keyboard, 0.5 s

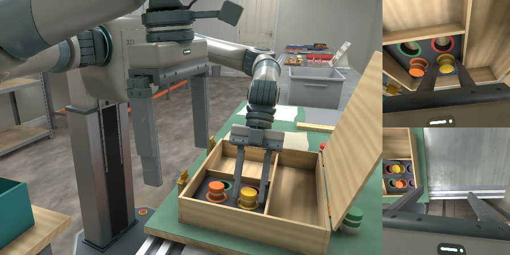R -15 190 390, 8 100 -4, -49 0 -87, 128. L 142 396 600, -17 87 -47, 94 0 -34, 49. Base. Camera 447, 0 35 94, 100 -1 0

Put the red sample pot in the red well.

L> d2 r29 w3
